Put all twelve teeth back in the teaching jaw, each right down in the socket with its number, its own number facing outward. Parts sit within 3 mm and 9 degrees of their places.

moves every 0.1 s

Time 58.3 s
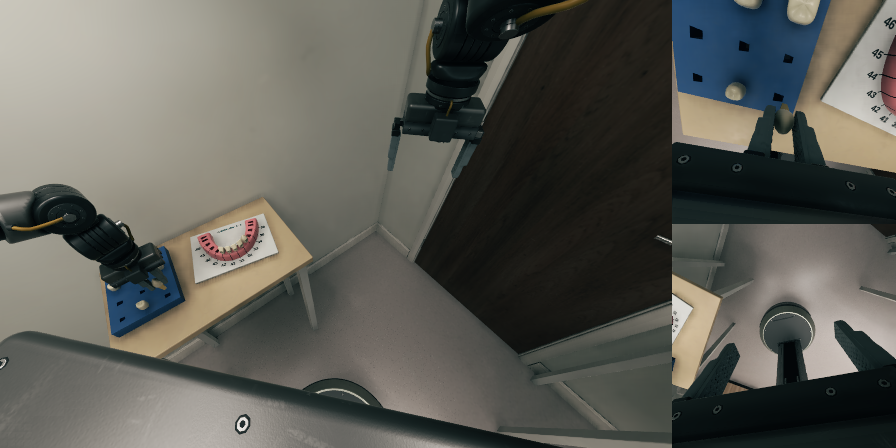C550 R542570340500600500598500481110e569476281 L379649323500600500579500562021e347553279

Re500500501 L528475539500482500500e517490540
L535486549499478501500
L539495555499475501500
L541500555500474500500
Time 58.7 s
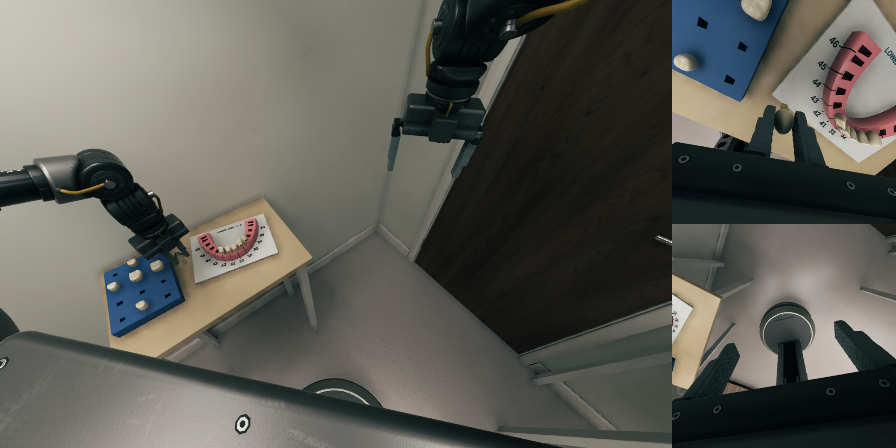C550 R542570340500600500598500481110e569476281 L392644340500600499557501582021e356550296

L537504549500476500500
L531509541500481500500
L521515528500487500500
L512519516501492500500
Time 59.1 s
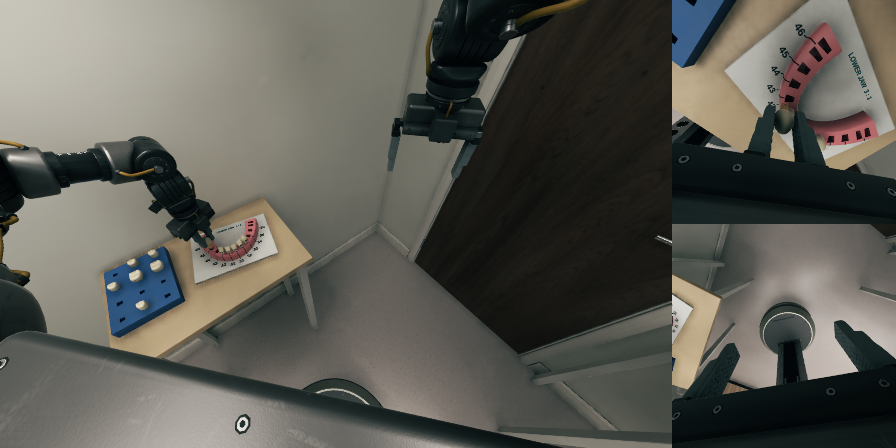C550 R542570340500600500598500481110e569476281 L403648355500600499537501593021e368552312

L504517507e508506508
L501513502
L500507500
L500503499
